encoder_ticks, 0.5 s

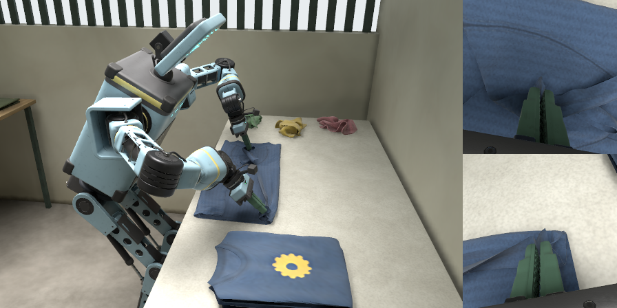R joints 123 57 -115 132 -152 68 -86, 516 -241 840, 70 0 -71, 0 -100 0, 4. L joints -49 120 66 141 60 -75 87, 419 239 851, 38 1 -93, 1 -100 -1, 3. Torso joints 363. Base. Camera 576 -1359 1540, -13 90 -41, 99 15 0
3443,2699,741,3548,318,2822,1066,4,1493,3416,2801,3647,2725,1199,3034,3,363,0,0,2048

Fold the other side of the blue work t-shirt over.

3435,2706,738,3564,305,2832,1073,2,1490,3416,2796,3648,2736,1200,3033,2,363,0,0,2048
